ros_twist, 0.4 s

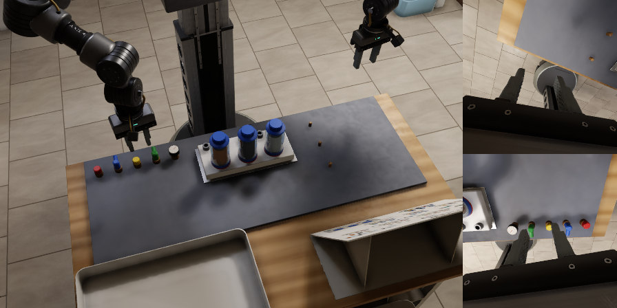R 493 -364 193, 1 -1 -100, 11 -99 1, 38. L 437 362 210, 0 0 -100, 10 -99 0, 50. Base. Camera 1322 -361 1200, -57 18 -81, 33 94 -3

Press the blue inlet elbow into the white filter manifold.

right_twist: {linear: {x: -0.002, y: -0.003, z: 0.001}, angular: {x: 0.00, y: 0.00, z: 0.00}}
right_gripper: {position: 0.038}
left_twist: {linear: {x: 0.002, y: -0.003, z: 0.000}, angular: {x: 0.00, y: 0.00, z: 0.00}}
left_gripper: {position: 0.050}
cmd_vel: {linear: {x: -0.028, y: 0.000}, angular: {z: 0.069}}
